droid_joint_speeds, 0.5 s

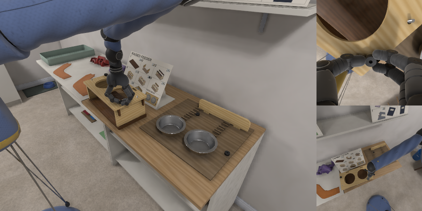R joints 107 36 -122 124 -64 -1 -120, 604 -164 156, 0 0 -100, 42 -91 0, 13, tips 0 -19 158, 15 16 160, -15 18 160. Torso joints 781. Base. Camera 56 -794 685, 68 48 -56, 58 -82 0

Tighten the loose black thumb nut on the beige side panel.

[-0.06, 0.02, 0.09, -0.02, -0.08, -0.01, 1.78, 1.00, 0.000, 0.003, 0.000, 0.000, -0.003, 0.000, 0.000, -0.004, -0.001, 0.001, 0.000, 0.000, 0.000]
